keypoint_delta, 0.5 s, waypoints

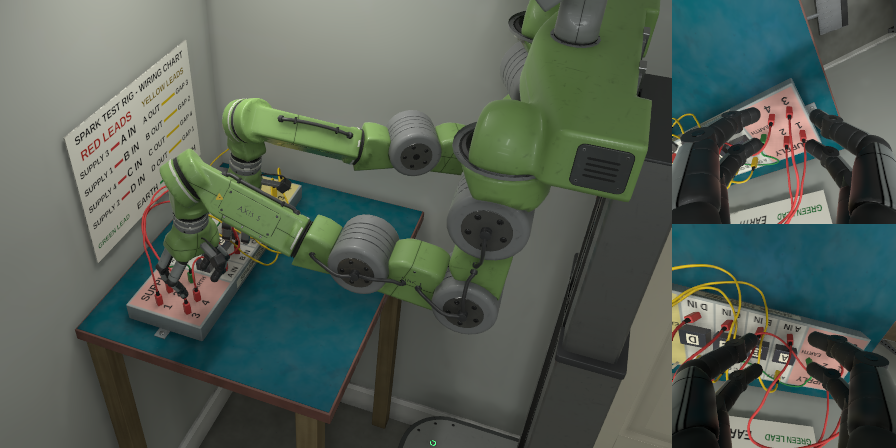R -179 939 1111, -13 99 0, -8 -1 -100, 50, tips 18 -34 147, 18 32 146, -18 32 147, -18 -32 147. L -248 939 962, -9 99 11, -76 0 -65, 49, tips 18 33 146, 18 -32 147, -18 -32 147, -18 32 146. Base. Camera 1092, 1 64 77, 100 -2 0

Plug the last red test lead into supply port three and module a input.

R550496549492499541487498460t500480500i500521500m500521500r500479500 L533496498464499475519500535t500520500i500479500m500479500r500521500
